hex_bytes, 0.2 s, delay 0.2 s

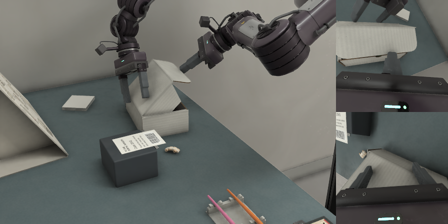R -111 521 1142, 14 87 -47, -60 45 66, 90. L 35 465 1216, -77 63 14, -2 -23 97, 0. Base. Camera 614, -1 45 89, 100 3 0

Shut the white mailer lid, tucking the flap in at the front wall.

7FF8018108117F97FE2E17BD7C48A480A7D67EBFFF800800800
